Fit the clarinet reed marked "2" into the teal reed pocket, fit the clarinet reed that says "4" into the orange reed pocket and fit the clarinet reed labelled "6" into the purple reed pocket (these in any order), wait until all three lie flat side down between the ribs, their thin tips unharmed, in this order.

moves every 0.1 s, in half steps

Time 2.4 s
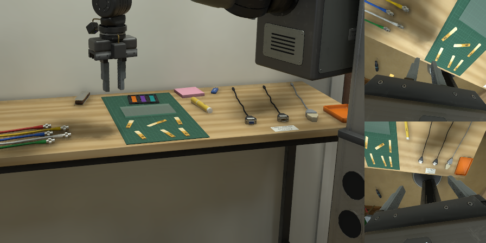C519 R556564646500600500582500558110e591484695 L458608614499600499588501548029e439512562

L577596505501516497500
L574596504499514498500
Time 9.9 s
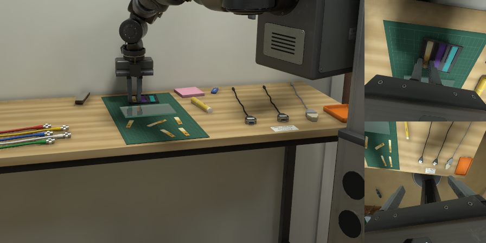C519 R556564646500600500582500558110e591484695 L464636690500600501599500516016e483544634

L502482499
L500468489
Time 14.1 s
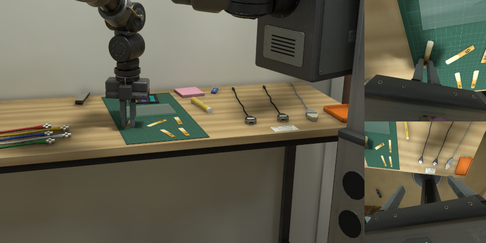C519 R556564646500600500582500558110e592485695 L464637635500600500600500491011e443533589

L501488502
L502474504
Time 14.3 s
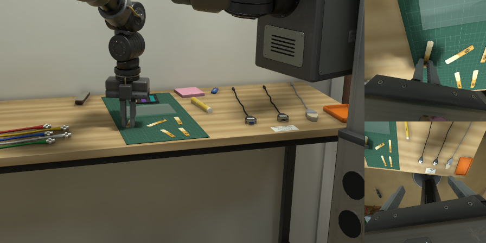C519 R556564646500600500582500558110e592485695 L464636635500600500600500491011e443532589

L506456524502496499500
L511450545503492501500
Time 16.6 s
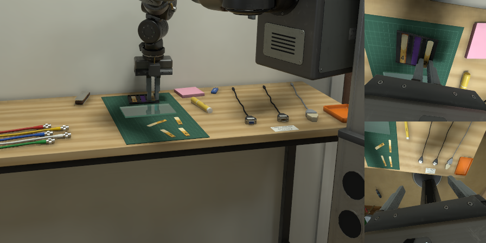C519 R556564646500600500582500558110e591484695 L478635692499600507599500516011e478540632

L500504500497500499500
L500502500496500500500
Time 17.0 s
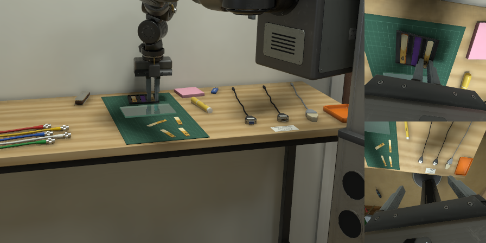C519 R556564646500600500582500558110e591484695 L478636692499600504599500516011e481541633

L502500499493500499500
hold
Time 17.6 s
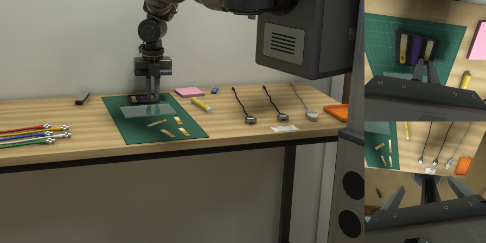C519 R556564646500600500582500558110e591484695 L478636692500600501599500516016e484542635

hold
hold
L499498498
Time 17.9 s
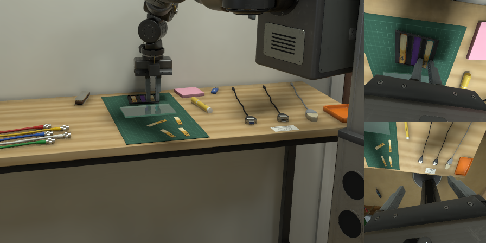C519 R556564646500600500582500558110e591484695 L478636692500600501599500516016e484542635

L499496498
L500492500
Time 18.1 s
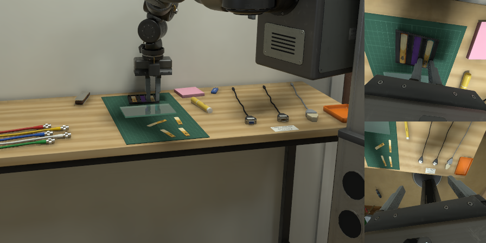C519 R556564646500600500582500558110e591484695 L478636692500600501599500516016e484542635

L500490500
L500488500
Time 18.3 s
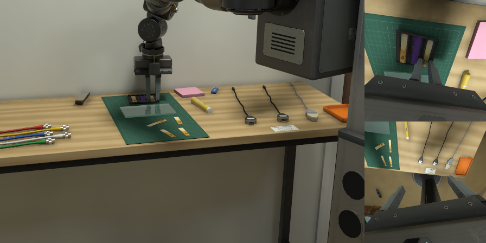C519 R556564646500600500582500558110e591484695 L478635692500600501599500516016e484541635

L500486500500502500500
L501484497500508500500
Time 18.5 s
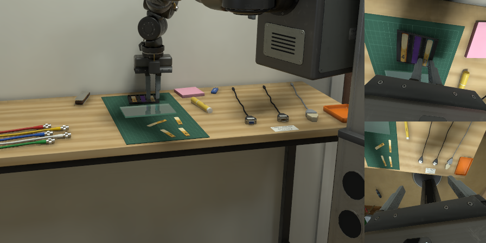C519 R556564646500600500582500558110e591484695 L478634692500600501599500515016e483540635

L500482496500516500500
L500482491500528500500e485470491
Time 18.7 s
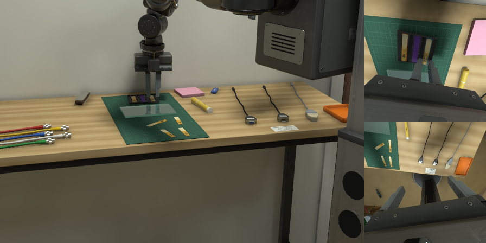C519 R556564646500600500582500558110e591484695 L478633692500600501599500512016e482538634

L501480488500540500500
L505482482500550500500
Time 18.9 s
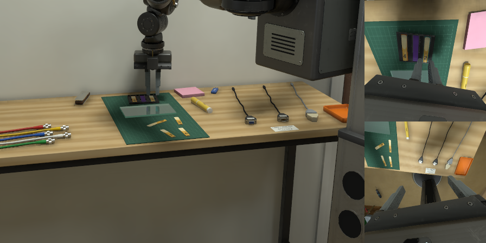C519 R556564646500600500582500558110e591484695 L478630691500600501600500499016e481535633

L505484478500556500513
L505488472500564500500
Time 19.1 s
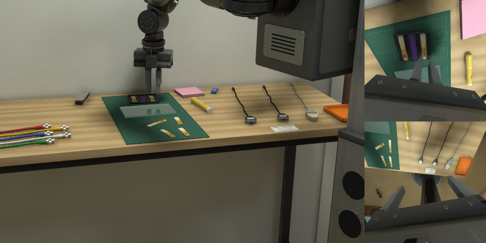C519 R556564646500600500582500558110e591484695 L478629689500600501598500481016e478532632

L506490469499570498500
L507492466499576498500e473478479
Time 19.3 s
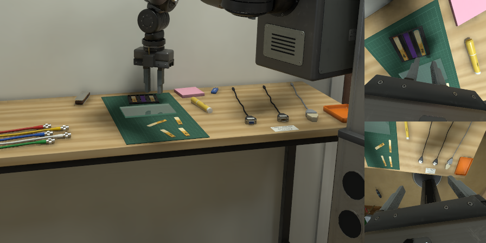C519 R556564646500600500582500558110e591484695 L479628686500600501591500459029e476529630

L507494466500580500500
L507498466500582500500e476486480
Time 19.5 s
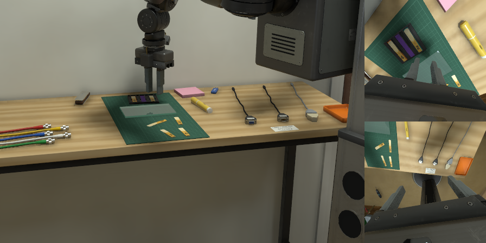C519 R556564646500600500582500558110e591484695 L480627683501600501577500436029e473527628

L506500464500586500500e475486478
L506500464500590500500e475494478
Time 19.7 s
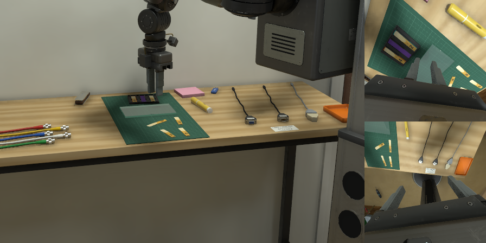C519 R556564646500600500582500558110e591484695 L480627679501600501556500417029e471526626

L506500464500594500500e478490479
L506500464500596500500e481492482
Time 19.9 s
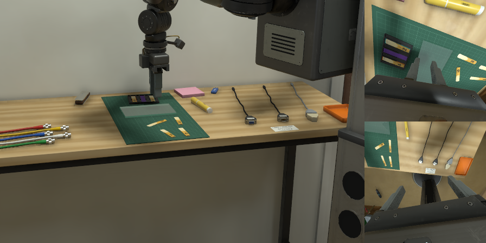C519 R556564646500600500582500558110e591484695 L481627676501600501528500404029e469525624

L508500464500596500500e480490480
L508498464500598500500e480492480
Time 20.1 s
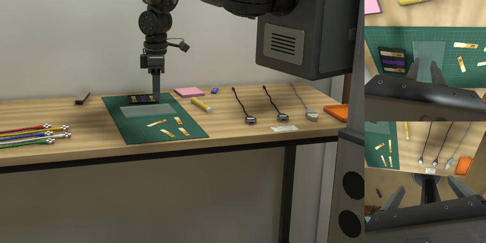C519 R556564646500600500582500558110e591484695 L481627673501600500497500400029e467524622

L507498466500598500500e479492479
L504498465500598500500
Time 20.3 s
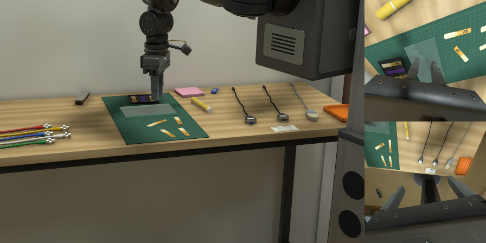C519 R556564646500600500582500558110e591484695 L482627670501600500473500404029e465523620

L506500464500598500500
L508500464500598500500e483494481
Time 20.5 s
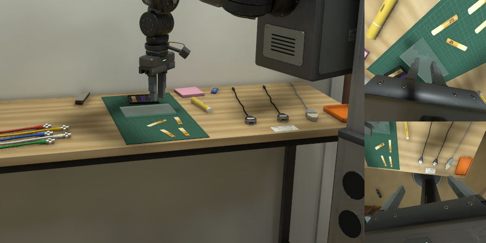C519 R556564646500600500582500558110e591484695 L482627666501600500437500422029e464522619

L509500465500596500500
L506500464500594500500e479504479
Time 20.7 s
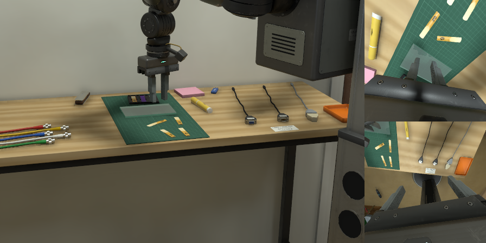C519 R556564646500600500582500558110e591484695 L483627663501600500420500440029e462522617

L505500467500590500500e482496480
L506500464500586500500e486494482
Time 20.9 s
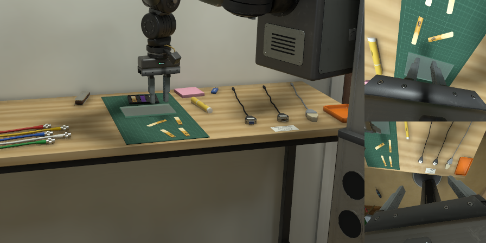C519 R556564646500600500582500558110e591484695 L484627659501600500404500473029e460522615

L506502464500584500500e486496482
L507502466500578500500e482504480
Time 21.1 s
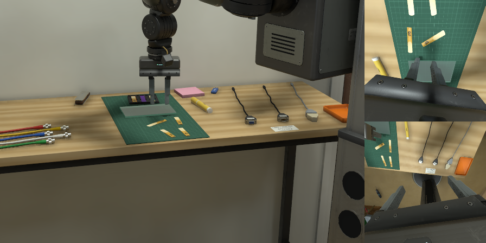C519 R556564646500600500582500558110e591484695 L484627656500600500400500501029e459521614

L508504468500574500500e486500482
L506506469500568500500
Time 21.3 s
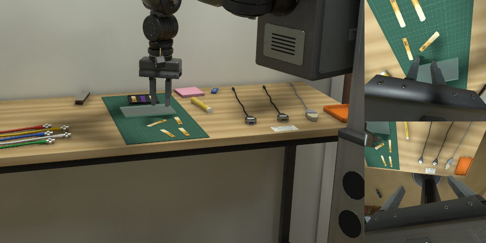C519 R556564646500600500582500558110e591484695 L485628654500600500402500520029e458521612

L505506472500564500500e490502487
L505508478500556500500e484516483
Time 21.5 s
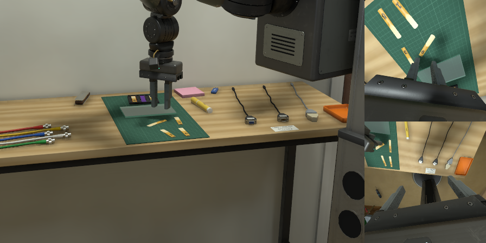C519 R556564646500600500582500558110e591484695 L485628650500600500411500546029e457521611

L504512480500550500500
L502514486500536500500
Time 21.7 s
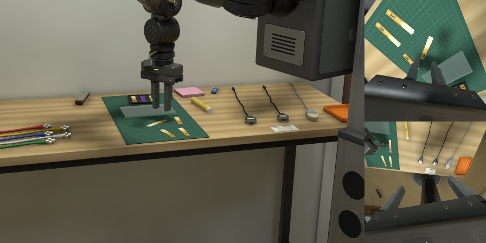C519 R556564646500600500582500558110e591484695 L486629649500600500418500558029e456523609

L503516488500526500500e492518493
L501514493e492526493
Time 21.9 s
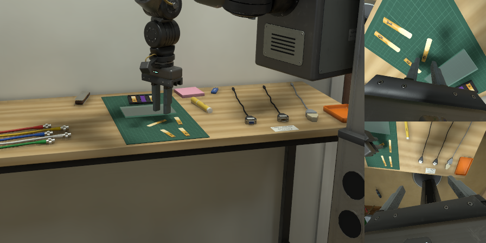C519 R556564646500600500582500558110e591484695 L486631647500600500427500568029e455524609

L500514496500506500500e492528493
L500510500
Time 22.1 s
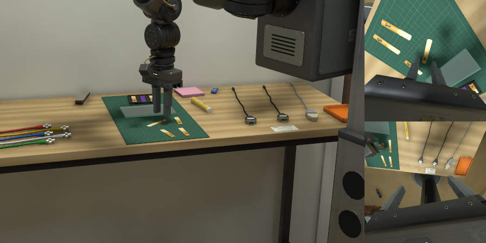C519 R556564646500600500582500558110e592484695 L486632647500600500428500570029e454527608

L499510498
L500506500
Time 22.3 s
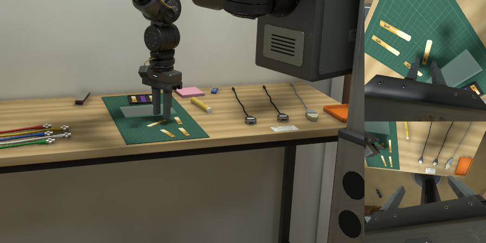C519 R556564646500600500582500558110e592484695 L486633646500600500429500570029e454528608

hold
L502502499
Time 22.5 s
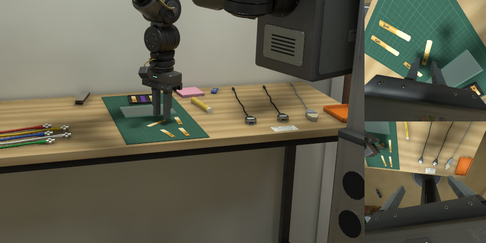C519 R556564646500600500582500558110e592484695 L486634646500600500429500570029e454529608

L500502500
hold
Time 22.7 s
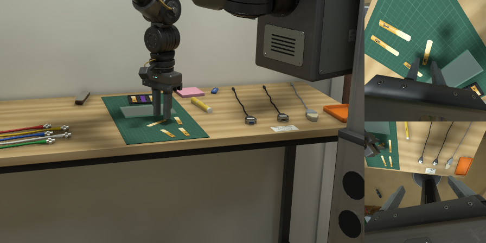C519 R556564646500600500582500558110e592484695 L486634646500600500429500570029e454529608

L500500500
hold
L502502499500500500497
L503508501500500500496
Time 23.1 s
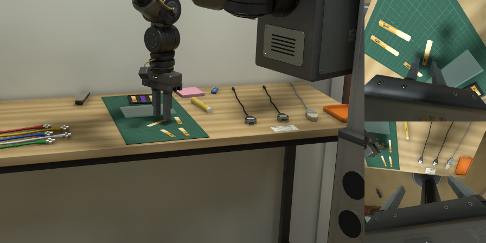C519 R556564646500600500582500558110e592484695 L486634646500600500429500570029e454529608

L503514501
L500516500
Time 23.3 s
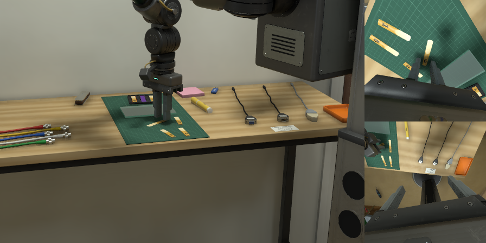C519 R556564646500600500582500558110e592484695 L486635647500600500429500570025e454530609

L500514500500498500497
L500508500
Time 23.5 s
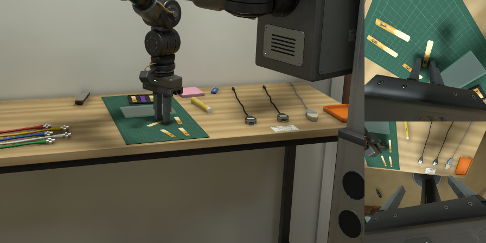C519 R556564646500600500582500558110e592484695 L486636646500600500429500570022e454531609

hold
hold
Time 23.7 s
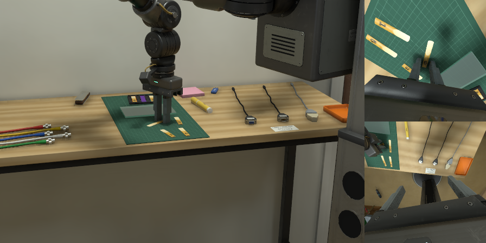C519 R556564646500600500582500558110e592484695 L486637647500600500428500569022e454531609

L500500500500500500497
hold
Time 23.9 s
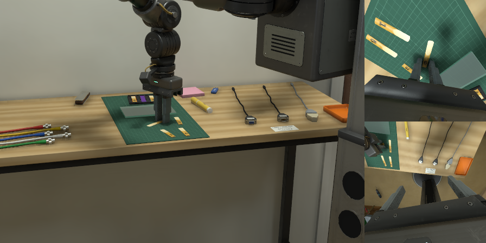C519 R556564646500600500582500558110e592484695 L486637647500600500428500569019e454531609

L500500500500500500497
hold
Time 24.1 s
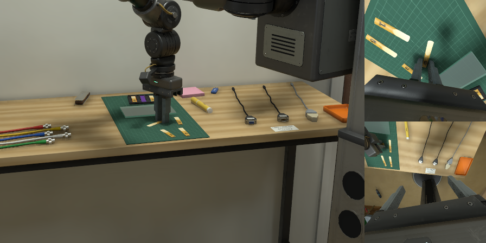C519 R556564646500600500582500558110e592484695 L486637647500600500428500569016e454531609

L500500500500500500497
hold
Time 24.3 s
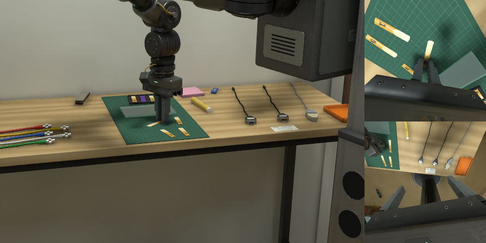C519 R556564646500600500582500558110e592484695 L486637647500600500428500569013e454531609

L500500500500500500497
hold
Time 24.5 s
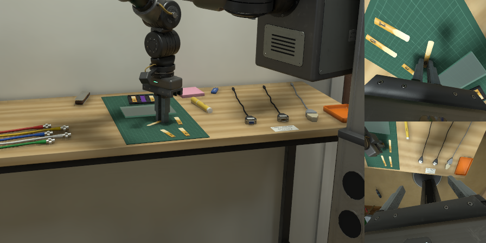C519 R556564646500600500582500558110e592484695 L486637647500600500428500569011e454531609

L502500499500500500497
hold
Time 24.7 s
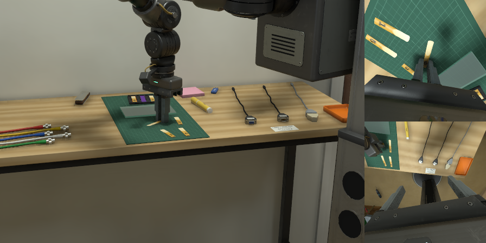C519 R556564646500600500582500558110e592484695 L486637647500600500428500569011e454531609

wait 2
L500498500
L500496500
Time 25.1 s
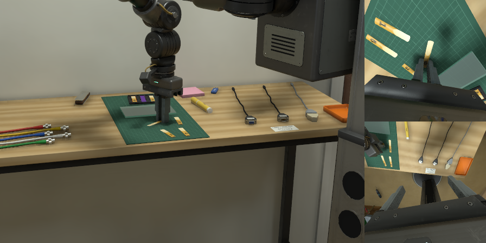C519 R556564646500600500582500558110e592484695 L486637647500600500428500569011e455531609

L500492500
L500490500
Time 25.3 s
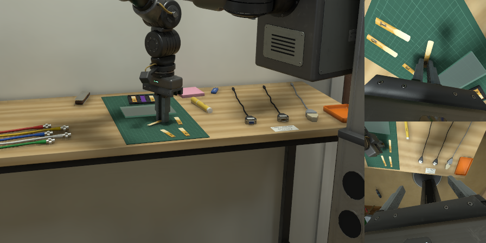C519 R556564646500600500582500558110e592484695 L486637647500600500428500569011e454531609

L500488500
L500488500500496500500
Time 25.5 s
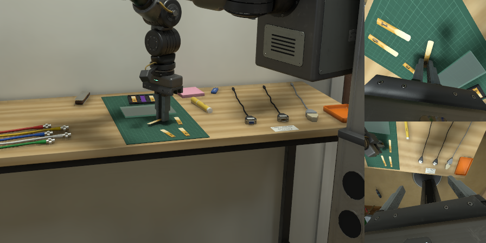C519 R556564646500600500582500558110e592484695 L486636647500600500428500569011e454530609

L498486501500484500500
L499484503500470500500
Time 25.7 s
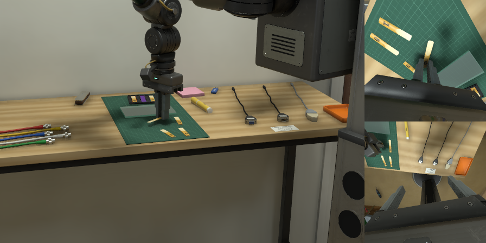C519 R556564646500600500582500558110e592484695 L486635647500600500427500568011e454530608

L498480505502456499500
L498480510502448499500
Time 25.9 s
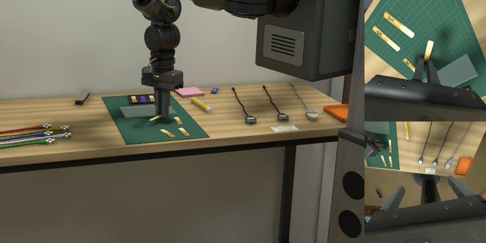C519 R556564646500600500582500558110e592484695 L486633647500600500417500556011e454529608

L495480513500442500500
L495482518500436500500
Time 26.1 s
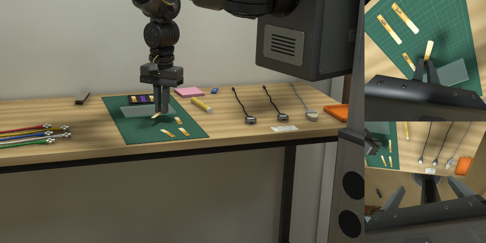C519 R556564646500600500582500558110e592484695 L486631648500600501408500540011e453529607

L493484523500430500500
L492488526502426499500e505498506
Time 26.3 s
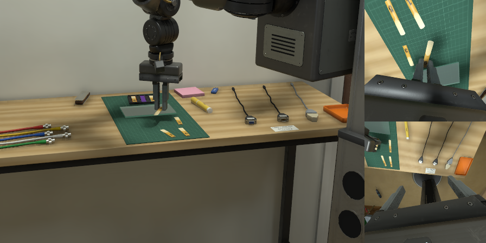C519 R556564646500600500582500558110e592484695 L485629650500600501402500518011e453529607

L491492528502422499500
L490494531503418501500
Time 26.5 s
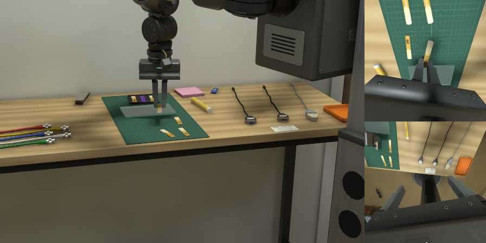C519 R556564646500600500582500558110e591484695 L484628652500600501400500499011e454529608

L489496534502414499500
L489498534502410499500
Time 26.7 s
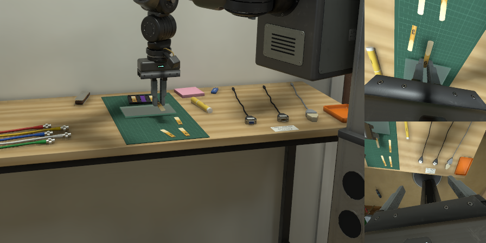C519 R556564646500600500582500558110e591484695 L483628655500600502404500472011e455530609

L488500532502408499500
L489500534502406499500
